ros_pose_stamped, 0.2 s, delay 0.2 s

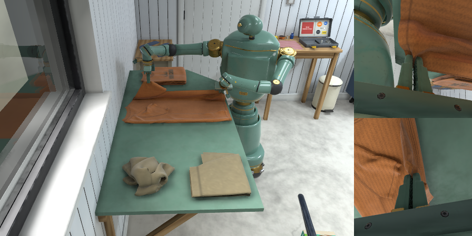R 447 -608 163, 1 0 -100, -94 -35 0, 3. L 283 -142 83, -63 -23 -74, 35 -94 0, 4. Base. Camera 2072 141 1039, -79 -27 -55, -32 95 0
right_pose: {position: {x: 0.4471, y: -0.6075, z: 0.1625}, orientation: {x: -0.822, y: 0.569, z: -0.003, w: 0.000}}
right_gripper: {position: 0.0025}
left_pose: {position: {x: 0.2827, y: -0.1424, z: 0.0833}, orientation: {x: 0.919, y: 0.164, z: -0.354, w: 0.065}}
left_gripper: {position: 0.0042}
base: {forward: 0.0000, left: 0.0000, turn_left: 0.000}

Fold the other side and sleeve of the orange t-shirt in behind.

right_pose: {position: {x: 0.4188, y: -0.6176, z: 0.1631}, orientation: {x: -0.822, y: 0.569, z: -0.002, w: 0.001}}
right_gripper: {position: 0.0000}
left_pose: {position: {x: 0.2536, y: -0.1517, z: 0.0829}, orientation: {x: 0.918, y: 0.164, z: -0.354, w: 0.064}}
left_gripper: {position: 0.0039}
base: {forward: 0.0279, left: 0.0095, turn_left: 0.000}
